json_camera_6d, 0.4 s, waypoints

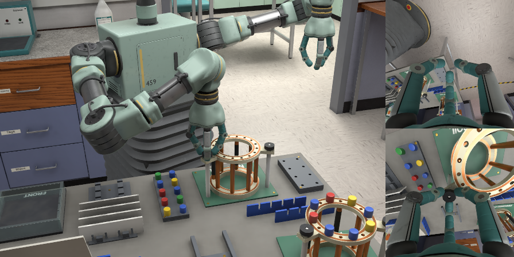R 39 62 1126, 4 88 47, 86 22 -47, 24, tips 0 -20 146, 16 9 146, -18 9 146. L 391 -207 1354, 3 89 46, 91 -22 35, 22, tips 0 19 147, 16 -10 146, -16 -9 147. Base. Camera 730, -3 -88 -47
{"right": {"position": [0.039, 0.062, 1.126], "rotation": [0.517, -0.416, 0.748, 0.855, 0.215, -0.471], "gripper": 0.024, "thumb": [0.000, -0.020, 0.146], "index": [0.016, 0.009, 0.146], "middle": [-0.018, 0.009, 0.146]}, "left": {"position": [0.391, -0.207, 1.354], "rotation": [-0.410, -0.411, 0.814, 0.912, -0.217, 0.349], "gripper": 0.022, "thumb": [0.000, 0.019, 0.147], "index": [0.016, -0.010, 0.146], "middle": [-0.016, -0.009, 0.147]}, "base": [0.000, 0.000, 0.000]}

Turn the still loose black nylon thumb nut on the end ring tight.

{"right": {"position": [0.038, 0.062, 1.126], "rotation": [-0.183, -0.453, 0.873, 0.983, -0.115, 0.146], "gripper": 0.031, "thumb": [0.000, -0.024, 0.146], "index": [0.020, 0.012, 0.146], "middle": [-0.022, 0.011, 0.146]}, "left": {"position": [0.391, -0.207, 1.354], "rotation": [-0.410, -0.411, 0.814, 0.912, -0.217, 0.349], "gripper": 0.022, "thumb": [0.000, 0.019, 0.147], "index": [0.017, -0.010, 0.146], "middle": [-0.016, -0.009, 0.147]}, "base": [-0.001, 0.000, 0.000]}
